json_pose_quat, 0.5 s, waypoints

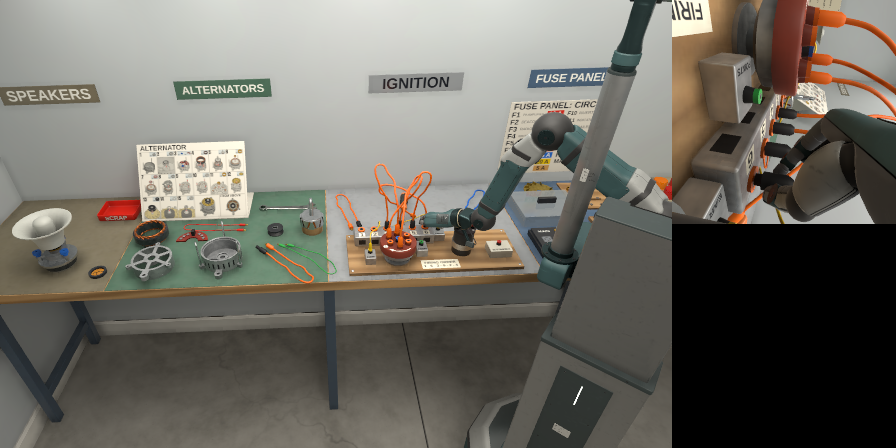R 72 637 945, 50 64 -58, -69 70 17, 4, tips 14 34 124, 16 60 125, 7 45 62. Base. Camera -1138 6 1895, 61 54 -58, 65 -76 -2
{"arm": {"position": [0.072, 0.637, 0.945], "rotation": [0.386, -0.299, 0.838, 0.242], "gripper": 0.004, "thumb": [0.014, 0.034, 0.124], "index": [0.016, 0.060, 0.125], "middle": [0.007, 0.045, 0.062]}, "base": [0.000, 0.000, 0.000]}

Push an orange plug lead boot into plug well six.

{"arm": {"position": [0.073, 0.639, 0.951], "rotation": [0.344, -0.289, 0.868, 0.209], "gripper": 0.013, "thumb": [0.014, 0.028, 0.124], "index": [0.016, 0.065, 0.126], "middle": [0.007, 0.045, 0.063]}}
